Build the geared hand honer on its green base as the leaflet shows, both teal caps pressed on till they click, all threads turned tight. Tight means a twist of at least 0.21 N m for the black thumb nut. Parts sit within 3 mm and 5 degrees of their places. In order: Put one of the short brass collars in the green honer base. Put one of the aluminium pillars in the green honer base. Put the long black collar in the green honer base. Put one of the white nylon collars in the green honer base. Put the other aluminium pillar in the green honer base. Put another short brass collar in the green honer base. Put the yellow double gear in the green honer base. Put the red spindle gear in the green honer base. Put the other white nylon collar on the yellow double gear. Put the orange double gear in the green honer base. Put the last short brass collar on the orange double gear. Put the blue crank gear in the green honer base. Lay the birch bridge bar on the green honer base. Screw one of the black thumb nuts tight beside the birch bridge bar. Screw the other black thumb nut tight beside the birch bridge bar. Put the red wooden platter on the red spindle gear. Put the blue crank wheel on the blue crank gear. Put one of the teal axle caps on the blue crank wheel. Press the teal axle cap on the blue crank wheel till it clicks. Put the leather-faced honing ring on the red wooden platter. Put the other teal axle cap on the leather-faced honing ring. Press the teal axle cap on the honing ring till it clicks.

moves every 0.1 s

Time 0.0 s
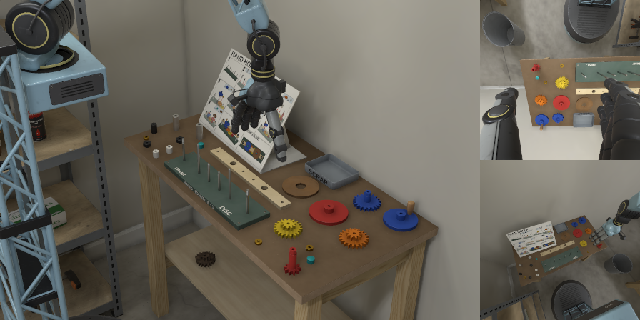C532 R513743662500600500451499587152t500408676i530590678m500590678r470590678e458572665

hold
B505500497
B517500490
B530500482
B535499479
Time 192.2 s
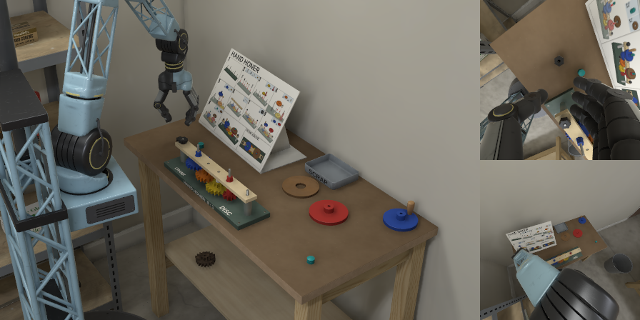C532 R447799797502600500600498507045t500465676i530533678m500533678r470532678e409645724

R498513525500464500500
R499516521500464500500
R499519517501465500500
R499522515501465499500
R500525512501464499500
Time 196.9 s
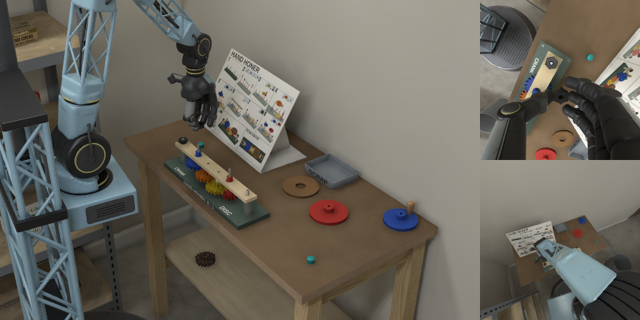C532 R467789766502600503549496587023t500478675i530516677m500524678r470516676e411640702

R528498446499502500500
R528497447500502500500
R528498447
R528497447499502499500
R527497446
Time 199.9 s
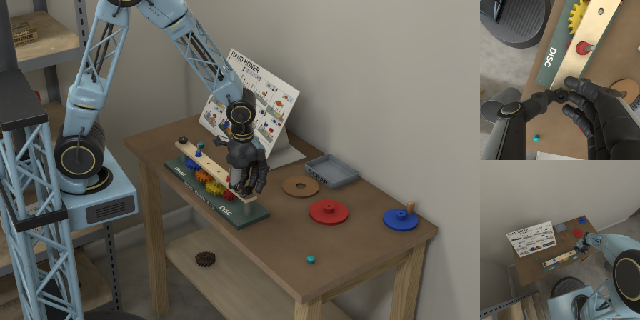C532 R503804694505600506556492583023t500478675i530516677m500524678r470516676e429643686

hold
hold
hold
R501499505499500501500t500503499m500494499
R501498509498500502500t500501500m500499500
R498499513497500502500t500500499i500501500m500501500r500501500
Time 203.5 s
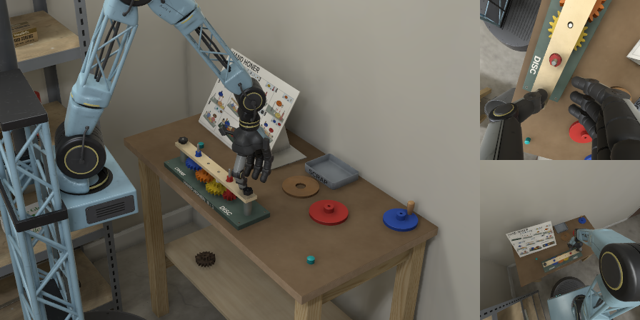C532 R507804708500600499556501583041t500465676i530529678m500530678r470529678e434645693

R531500491t500505499
R521500477
R507501470
R490501471t500498501
R479501476
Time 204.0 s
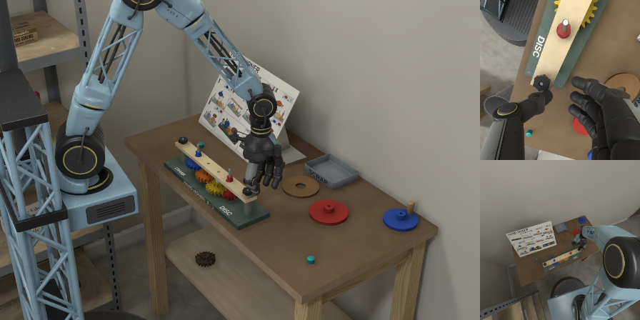C532 R513804697500600500556500583032t500475674i530529678m500530678r470529678e438647690

R473500488t500493502
R472501498t500492502
R480502502t500494501
R490502498t500497501
R497501496t500499500
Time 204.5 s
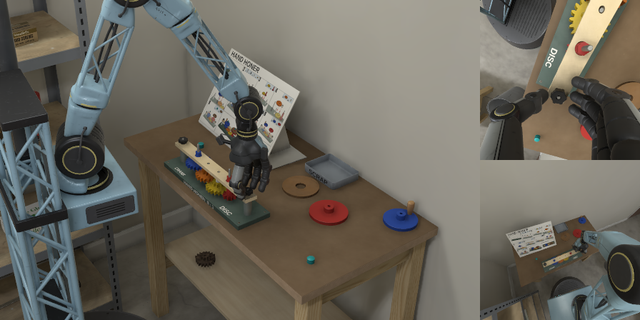C532 R504805695500600500556500583040t500466676i530529678m500530678r470529678e432644689

Rt500501500
Rt500502499
hold
R500499500t500502500
R500499503t500501500
R500498507
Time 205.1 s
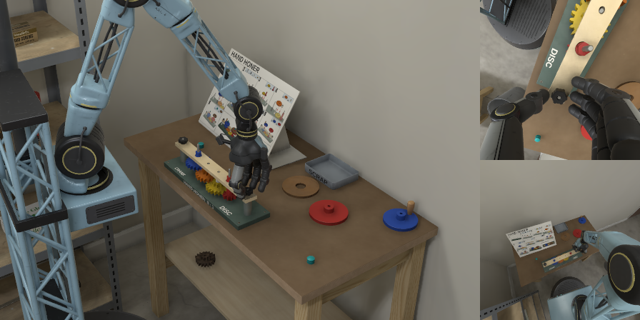C532 R504805696500600500556500583038t500468676i530529678m500530678r470529678e432644689

R498499510
R495500513
R495500518
R500500523t500502500
R511500524
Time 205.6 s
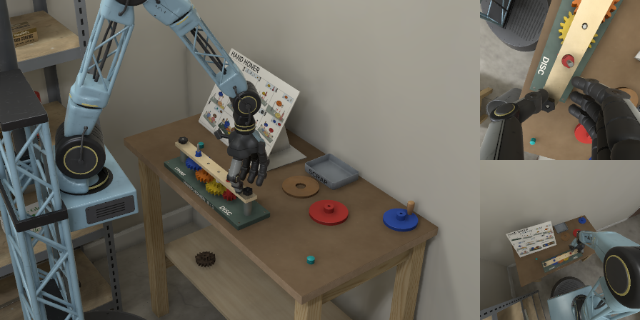C532 R503804704500600500556500583040t500466676i530529678m500530678r470529678e431644691

R522500520t500504499
R529500507
R530500491t500504499
R521500477
R508501470
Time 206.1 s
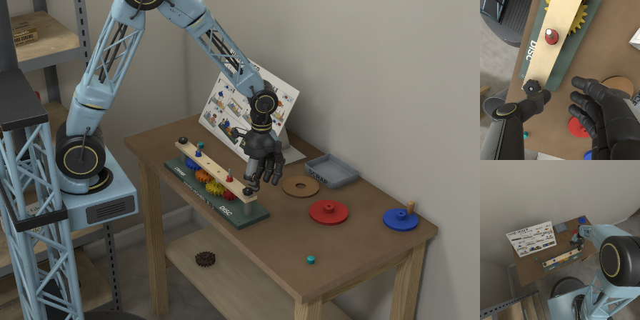C532 R514804702500600500556500583035t500471675i530529678m500530678r470529678e439647692

R491500472t500498500
R478500479t500496501
R470500493t500495501
R467501508t500494502
R476501524t500497501
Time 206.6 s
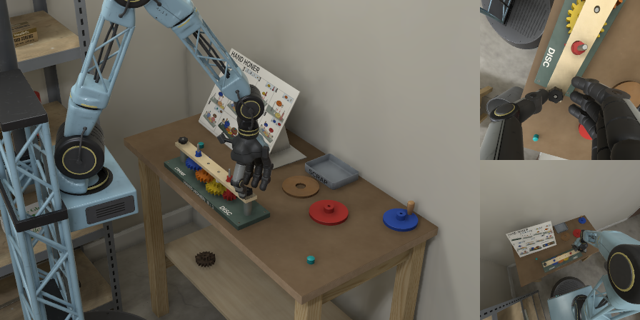C532 R503804698500600500556500583040t500466676i530529678m500529678r470529678e433644689

R490501531
R508500532
R522500527t500503499
R533500510t500504499
R534500491
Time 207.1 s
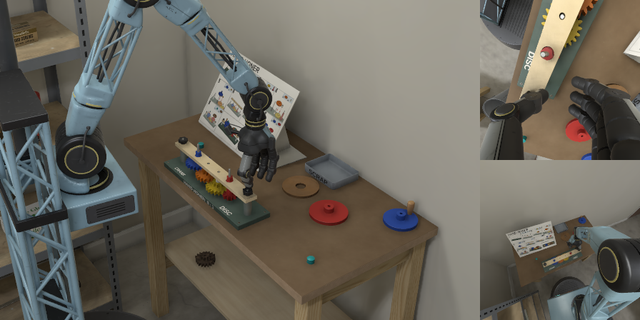C532 R512805708500600499556501583039t500467676i530529678m500530678r470529678e437646694

R524500473
R508500465
R488500466
R474499474
R470500489
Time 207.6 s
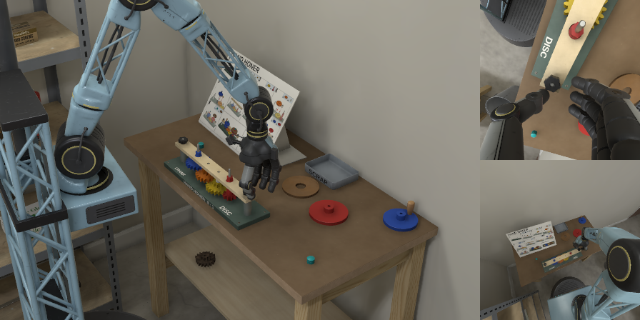C532 R509804694500600500556500583038t500468676i530529678m500529678r470529678e437646688

R474500501
R485501504
R494501502500497500500
R499500499500483500500
R500500499500466501500
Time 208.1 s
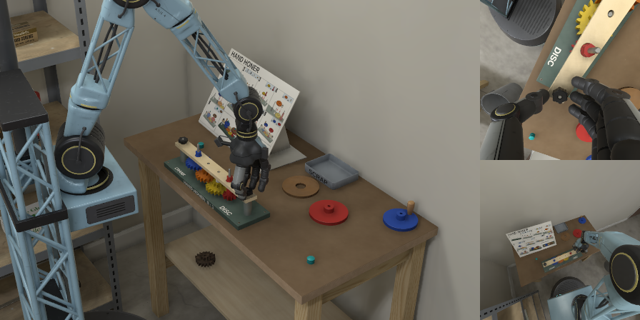C532 R504805695500600500542500591038t500468676i530529678m500529678r470529678e432644688

R500500500500457501500
R501500500500455500500
R500500500500456500500
R499500500499456500500
R500500500500455500500
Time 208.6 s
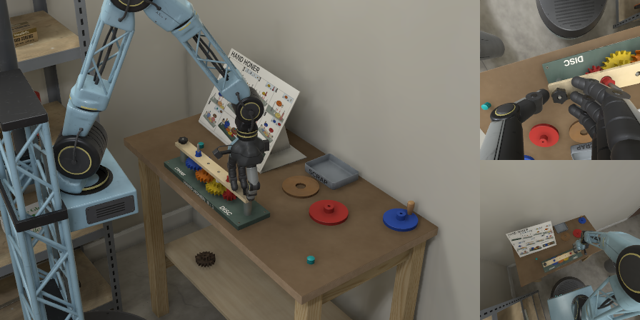C532 R504805695500600500465500594038t500468676i530529678m500529678r470529678e433644683

R501500500500455500500
R500500499500456500500
R500500500500459500500
R500500500500473500500
R500500500500489500500
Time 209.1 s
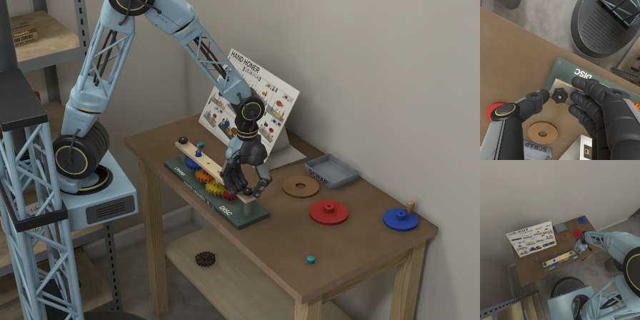C532 R504805695500600500416500554038t500468676i530529678m500529678r470529678e434645678

hold
hold
R500500500500511500500t500502500i500498500m500498500r500499500
R500500500500522500500t500505500i500494500m500494500r500495500
R500499500500530500500t500509500i500491500m500491500r500492500
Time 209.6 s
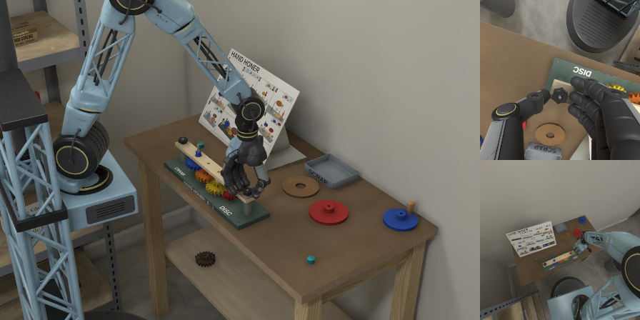C532 R504805695500600500428500569033t500470676i530526678m500526678r470527678e434645679

R500499500500534499500t500510500i500495500m500495500r500490500
R500500500500538499500t500505500i500495500m500495500r500495500
R500500500500541500500t500499500i500496500m500499500r500496500
R500500500501543500500t500509497i500495499m500494498r500498499
R500500500501543500500t500519492i500491496m500489496r500493497
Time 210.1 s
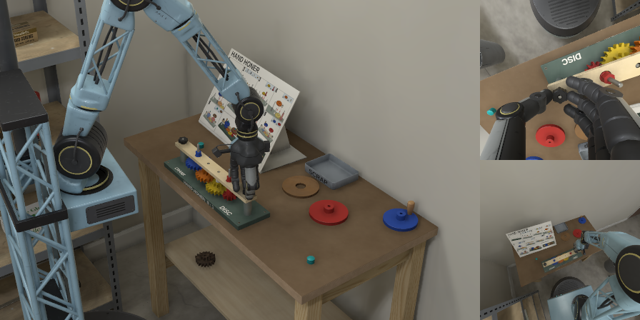C532 R504805695500600500490500600024t500476676i530518678m500523678r470519677e433644683

R500500500500543500500t500526488i500489495m500485494r500489495
R500500501500543500500t500524489
R500499502500543500500t500523490i500494498m500482494r500494498
R501499502500544500500t500522491
R501499502500543500500e499500514
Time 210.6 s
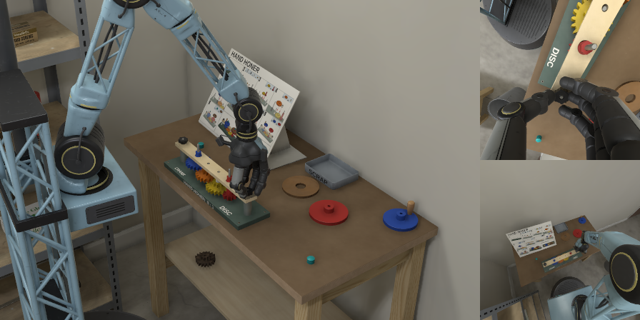C532 R503805694500600500563500578022t500479675i530508673m500524678r470509673e432644688

R501498502500543500500t500520491
R502499502500543500500t500519492i500501501r500501501
R502499502500543500500t500518492m500482494
R502499502500543500500t500517493i500502501m500483495r500502501
R502499501500544500500t500516494i500502501
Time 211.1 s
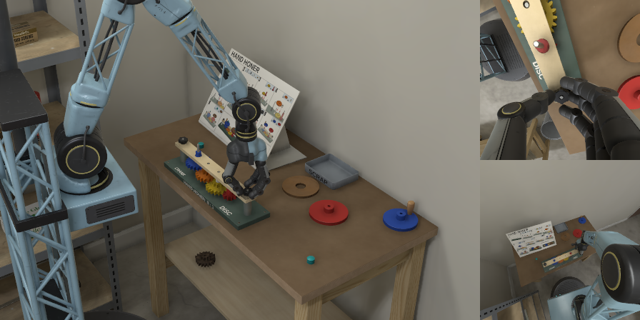C532 R503805695500600500599500513022t500479675i530509674m500525678r470510674e432644694

R503499501500544500500t500515494m500484495r500502501
R503499501500543500500i500502501
R502499500500543500500t500515494
R502499500500543500500t500514494m500485495r500501500
R502499500500543500500i500501500
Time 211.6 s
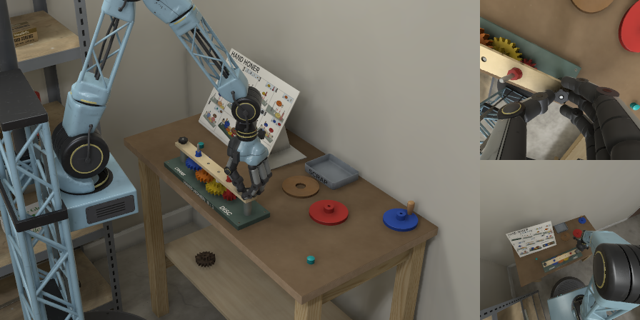C532 R503805695500600500580500440022t500479675i530510675m500524679r470511675e431645699

R502499500500543500500t500513495r500501500
R502499499500543500500t500514495
R501499499500543500500
R501499499500544500500t500515494
R501499499500541500500t500516494i500499500m500484495r500499500
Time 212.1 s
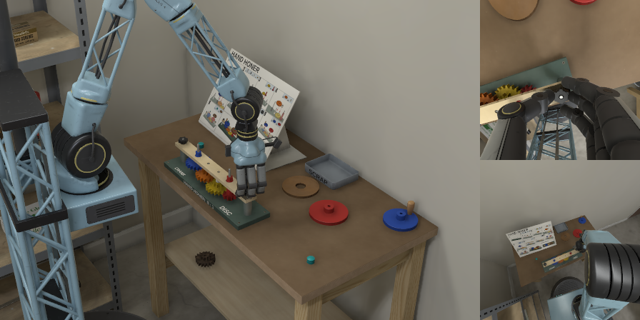C532 R504805695500600500515500401022t500479675i530511675m500524678r470512675e431646705

R500499499500526500500
R500499498
R500499498t500515494
R500499498500500500500t500514495
Rt500513495i500501500m500484495r500501500
R500499498500501500500t500512496m500485496
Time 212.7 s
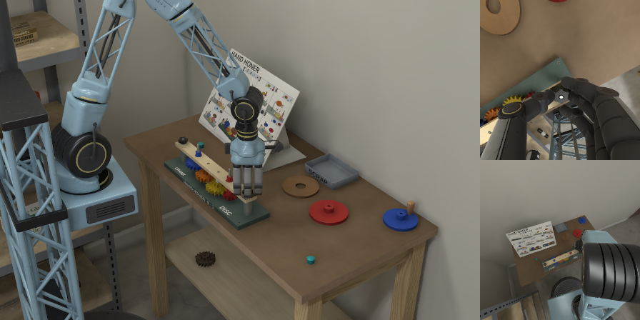C532 R504805695500600500499500400022t500479675i530511675m500524679r470511675e431646707

R500499498500507500500r500502501
R500499499500515500500i500501501
R500500499500524500500m500486496
R500500499500531500500t500512496i500501501
R499499499500534500500t500511496i500501500m500487496r500501500
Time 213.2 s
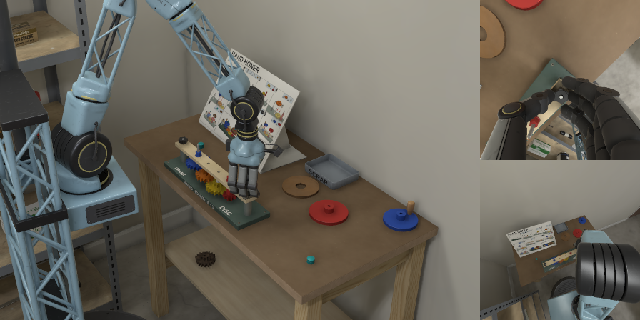C532 R504805695500600500462500408022t500478676i530512676m500524679r470513676e431647710

R499500499501532500500t500509496i500501500m500489496
R499500499501520500500t500509497i500502501r500502501
R499500499500508500500t500508497m500488496
Rt500510496m500487496r500501500
Rt500511496i500500499
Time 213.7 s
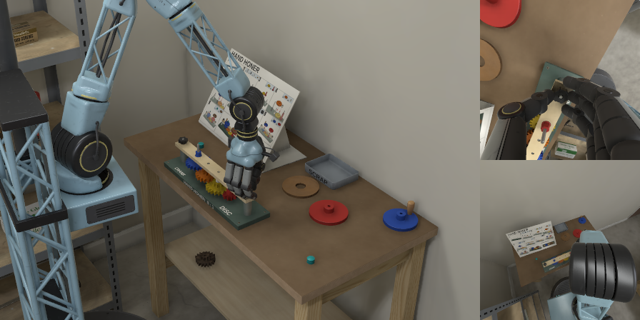C532 R504805695501600500441500420023t500478676i530514677m500524679r470514676e430647713

R499499500500501501500
R499499500500508501500
R499500500500515500500t500512496i500499500r500499500e499503510
R499500500500520500500t500514495i500498500m500486496r500498500
R499499500500521500500
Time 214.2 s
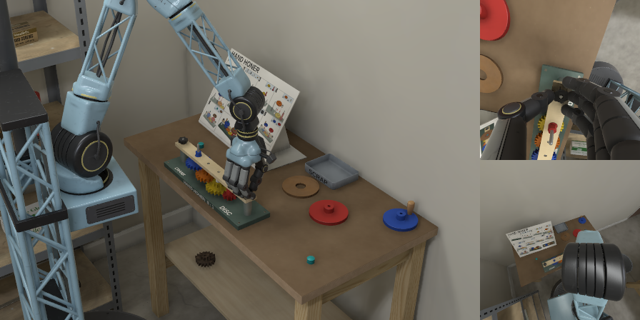C532 R504805695500600500425500434023t500478676i530512676m500524679r470513676e430648717

R499500499500522500500m500485495
R498500499500521500500t500512495m500486495
R498500500500514500500t500511496i500501500m500487496r500501500
Rt500510496m500488496
Rm500486495
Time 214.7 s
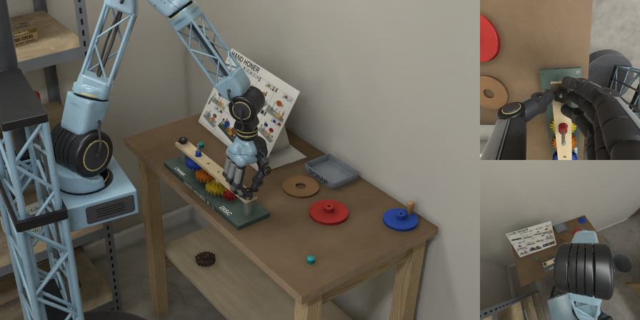C532 R504805695500600500412500453024t500477676i530512676m500525679r470513676e430649720

R499500499t500511496
R499500499501502500500t500514495m500485495r500499500
R499499499501509500500t500515495i500499500
R499499500500516501500m500484495
R499500500500519501500
R499500499500519500500m500484495
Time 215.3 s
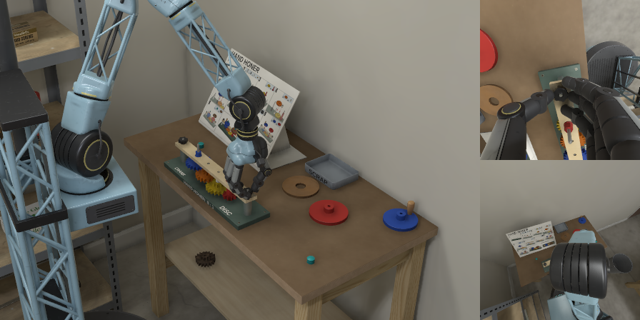C532 R504805695500600500405500469025t500477676i530512676m500525679r470513676e430650723

R500500497500513500500
Rt500513495i500501500m500485495
R499500497500501500500r500501500
hold
Rt500509497m500489497
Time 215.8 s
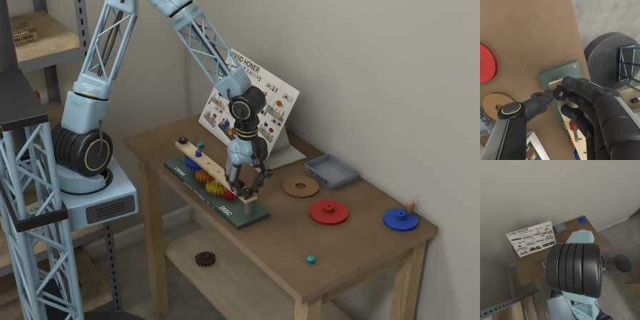C532 R504805696500600500402500480024t500477676i530512676m500524679r470513676e430651724

Rt500503499m500497499
Rt500499500m500501500
hold
R500500497i500501500m500501500r500501500
Rt500500499i500502500m500501500r500502500
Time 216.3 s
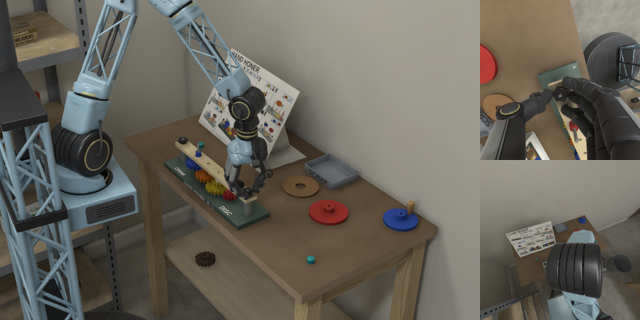C532 R504805695500600500402500480029t500474677i530513676m500526679r470514676e430651724

Rt500498499i500504500m500503500r500504500
Rt500496499i500509501m500506499r500509501
Rt500496499i500510501m500503499r500510501
Ri500509502m500500499r500508502
R500500500500498500500t500499500i500506502m500497500r500505501
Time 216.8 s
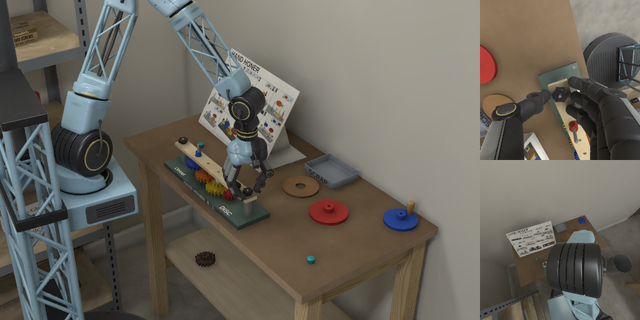C532 R504805695500600500402500480037t500470675i530523677m500530678r470524677e430651724

R500500500500489500500t500501500m500497500r500503501
R499500500500480500500
R499500500500474500500i500501500
R498500500500473500500i500501500m500499500
R498500501500473500500
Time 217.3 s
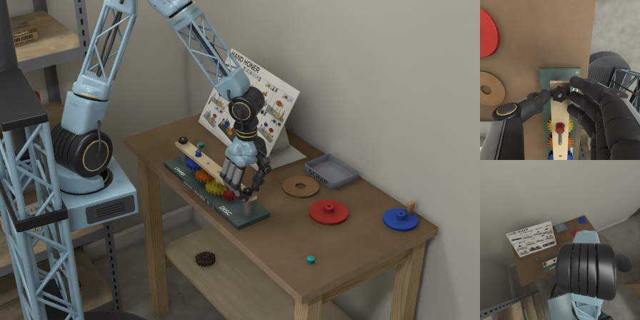C532 R503805695500600500417500445033t500471675i530526678m500527678r470526678e430649719

R497499501500473500500
R496500500500473500500
R495500501500473500500
R495500501500474500500
R495500501500475500500
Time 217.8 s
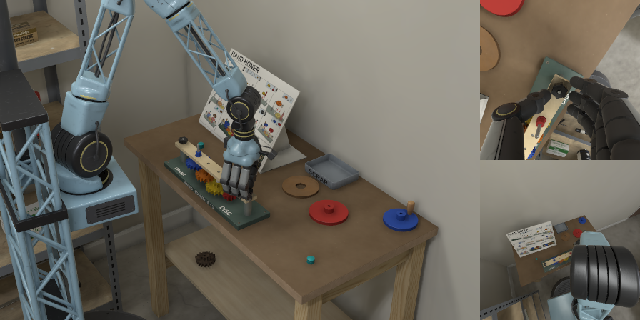C532 R501805696500600500452500412032t500471675i530526678m500527678r470526678e429647713

R497500501500484500500
hold
hold
hold
Rt500501500i500498500m500498500r500499500
Rt500504500i500495500m500495500r500495500
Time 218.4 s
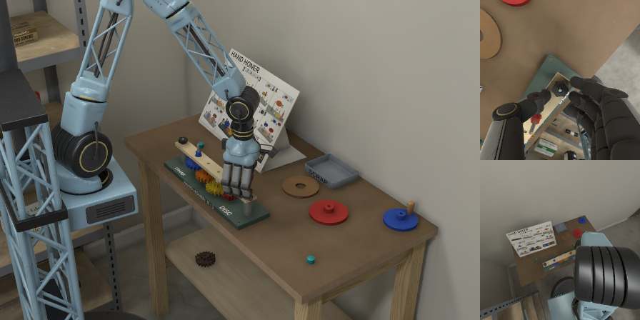C532 R501805696500600500460500408031t500471675i530526678m500526678r470526678e428646711

Rm500495500
Rt500504500i500495500m500495500r500495500
Rt500504500i500495500m500495500r500495500
Rt500504500i500495500m500495500r500495500
Rt500504500i500495500m500495500r500495500
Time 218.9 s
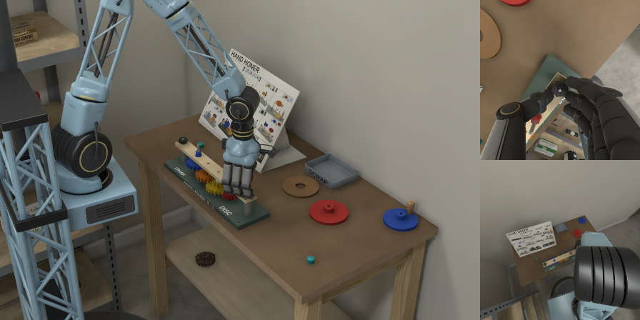C532 R501805696500600500460500408019t500477675i530518678m500519678r470518678e428646711

Rt500504501i500495500m500499500r500495500
Rt500499500i500495500r500495500
Rt500508497i500496498m500494498r500497499
Rt500516493i500492496m500488496r500494497
Rt500517493i500492496r500494497
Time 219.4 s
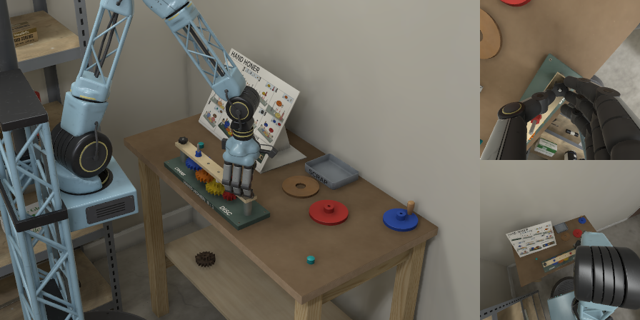C532 R501805696500600500460500408015t500480675i530515678m500518678r470511676e428646711

R500500500500501499500t500516494i500490497m500488496r500494498
R501499501500511499500t500516493i500489496m500487495
R501499502500522500500t500518492i500488495m500486495r500496498
R502500503500528501500t500521491i500488495m500484494r500496498
R503499503500529500500t500521490i500488495m500483494
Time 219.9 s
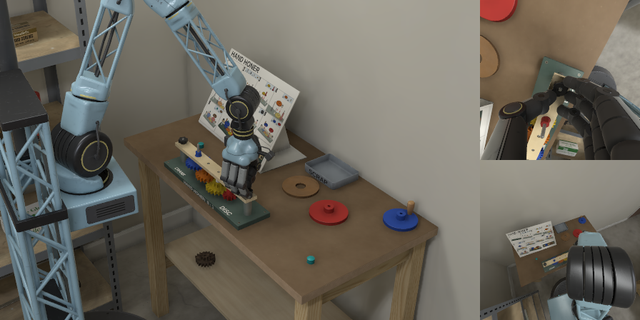C532 R501805697500600500435500424013t500482674i530514678m500518678r470505674e428647714

R503499502500529500500
R503500502500530500500t500520491i500487495
R504500501500530500500
R504499501500528500500
R503500500500519500500
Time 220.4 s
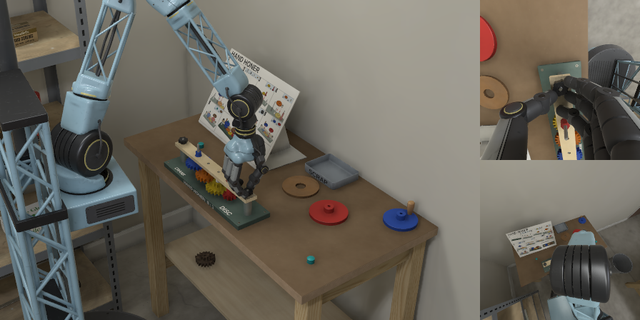C532 R502805698500600500407499462012t500483674i530515678m500518679r470504673e429649722

hold
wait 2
Rt500509496i500493497m500491497
Rt500499500i500499500m500499500
Ri500501500m500501500r500501500
hold
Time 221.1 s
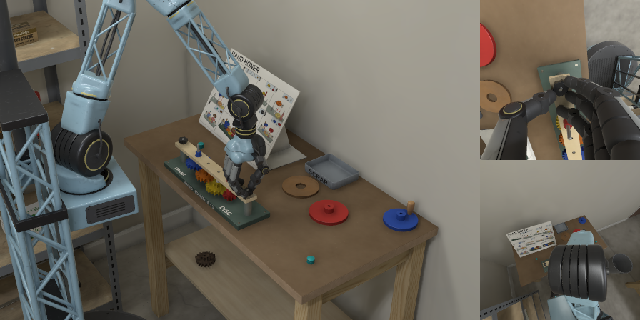C532 R503805698500600500406500465016t500481675i530516678m500520679r470504673e429650723

R500500499t500500499i500501499m500500499r500502500
Ri500502499m500500499r500502500
Rt500496500i500506500m500504500r500506501
Rt500489501i500513500m500507499r500517503
Rt500483501i500518500m500511499r500521504
Rt500479501i500517500m500511499r500522503
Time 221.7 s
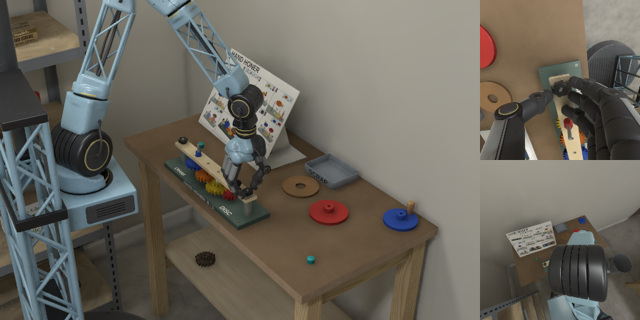C532 R503805698500600500406500466031t500472675i530527678m500527678r470518676e429650723

Rt500488501i500509500m500508500r500516502
Rt500496500i500502500m500504500
Rt500502500
hold
R500497500r500501500
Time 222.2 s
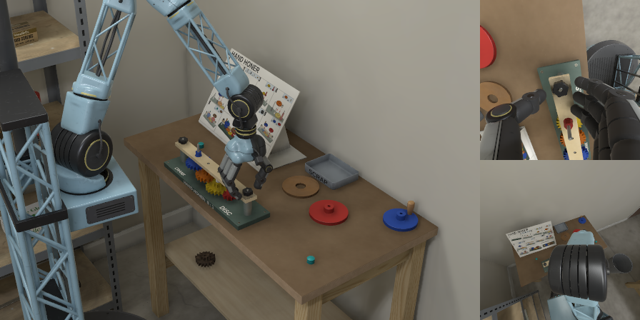C532 R503805698500600500406500466049t500462675i530535678m500535678r470533678e429650723

R500491500
R502482500500498500500
R506472500500494500500
R514472500500491500500
R525482501500489501500
